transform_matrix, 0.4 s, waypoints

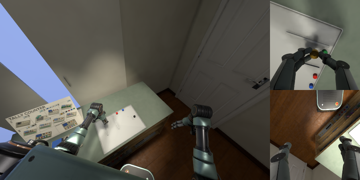R 452 -259 1014, 0 0 -100, 0 100 0, 126, tips 0 -75 146, 12 74 147, -12 74 147. L 431 390 849, 0 0 -100, 49 87 0, 16, tips 0 17 145, 12 -15 146, -12 -17 147. Base. Head 14 46. Camera 131 20 1664, 68 16 -72, 23 -97 0
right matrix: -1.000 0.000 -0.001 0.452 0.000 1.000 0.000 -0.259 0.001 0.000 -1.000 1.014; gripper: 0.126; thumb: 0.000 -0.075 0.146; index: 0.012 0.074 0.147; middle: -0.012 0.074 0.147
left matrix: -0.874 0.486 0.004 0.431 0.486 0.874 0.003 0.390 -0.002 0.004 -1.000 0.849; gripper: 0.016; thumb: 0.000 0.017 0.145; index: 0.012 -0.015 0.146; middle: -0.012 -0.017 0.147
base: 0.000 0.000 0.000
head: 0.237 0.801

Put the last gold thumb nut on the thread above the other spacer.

right matrix: -1.000 0.000 0.000 0.452 0.000 1.000 0.001 -0.259 0.000 0.001 -1.000 1.014
left matrix: -0.874 0.486 0.001 0.431 0.486 0.874 0.001 0.391 0.000 0.002 -1.000 0.857; gripper: 0.001; thumb: 0.000 0.005 0.141; index: 0.012 -0.007 0.143; middle: -0.012 -0.005 0.143
